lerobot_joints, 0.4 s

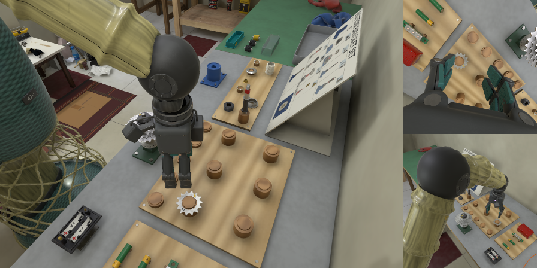R joints 152 6 2 99 -7 -54 -5, 747 -251 136, -2 1 -100, -14 99 1, 70. Torso joints 468. Camera 838 -535 546, -10 68 -73, 99 14 -1
{"j1.pos": 152.0, "j2.pos": 6.0, "j3.pos": 2.1, "j4.pos": 99.1, "j5.pos": -7.0, "j6.pos": -54.2, "j7.pos": -4.9, "grip.pos": 62, "t1.pos": 468.2}

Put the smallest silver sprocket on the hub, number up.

{"j1.pos": 146.4, "j2.pos": 6.3, "j3.pos": -0.2, "j4.pos": 97.7, "j5.pos": -6.4, "j6.pos": -49.4, "j7.pos": -2.6, "grip.pos": 62, "t1.pos": 468.3}
